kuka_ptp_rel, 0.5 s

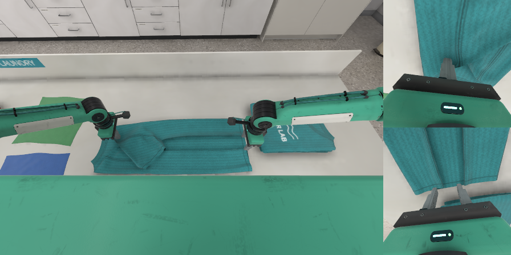R joints 83 52 -118 125 64 -66 -11, 410 -233 862, 1 -1 -100, 100 0 1, 50. L joints 68 64 -103 111 67 -64 -31, 457 349 819, -1 1 -100, -100 -9 1, 0. Torso joints 717. Base. Head 0 60. Camera 121 1 1491, 50 0 -87, 0 -100 0

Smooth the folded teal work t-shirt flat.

L: PTP_REL {A1 0.58, A2 -0.32, A3 0.24, A4 -2.32, A5 1.47, A6 0.50, A7 -6.55}
